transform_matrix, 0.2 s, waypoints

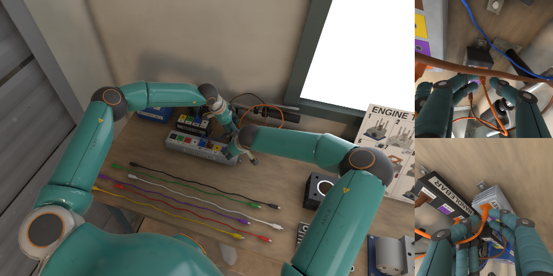R 578 -16 880, 41 27 -87, -82 53 -22, 17, tips 0 -18 145, 12 16 146, -12 17 147. L 681 6 885, 34 -37 -86, 92 34 22, 19, tips 0 19 145, 12 -16 147, -12 -18 146. Base. Camera 5 -138 1685, 57 22 -79, 34 -94 -2
right matrix: -0.403 -0.820 0.406 0.578 -0.803 0.530 0.274 -0.016 -0.440 -0.216 -0.872 0.880; gripper: 0.017; thumb: 0.000 -0.018 0.145; index: 0.012 0.016 0.146; middle: -0.012 0.017 0.147
left matrix: -0.208 0.916 0.342 0.681 0.865 0.335 -0.373 0.006 -0.457 0.219 -0.862 0.885; gripper: 0.019; thumb: 0.000 0.019 0.145; index: 0.012 -0.016 0.147; middle: -0.012 -0.018 0.146
base: 0.000 0.000 0.000

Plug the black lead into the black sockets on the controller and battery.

right matrix: -0.403 -0.820 0.406 0.578 -0.803 0.530 0.274 -0.017 -0.440 -0.215 -0.872 0.880; gripper: 0.019; thumb: 0.000 -0.018 0.146; index: 0.012 0.018 0.146; middle: -0.012 0.017 0.146
left matrix: -0.208 0.917 0.342 0.681 0.865 0.335 -0.373 0.006 -0.457 0.218 -0.862 0.886; thumb: 0.000 0.018 0.145; index: 0.012 -0.017 0.147
